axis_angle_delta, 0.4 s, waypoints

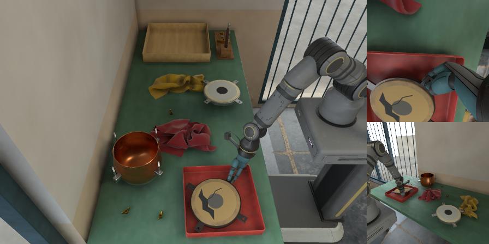R 478 212 51, 55 66 -51, -37 -35 -86, 0, tips 14 43 100, 19 51 105, 4 52 105. Base. Camera 638 766 945, 1 -69 -73, -100 -1 0

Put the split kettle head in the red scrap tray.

position: -0.1 -0.1 -0.9; rotation: -0.71 0.70 0.02 1.4; thumb: 0.8 3.4 -3.1; index: -0.4 -3.2 -2.1; middle: 0.0 -1.9 -1.2
base: 0.0 0.0 0.0
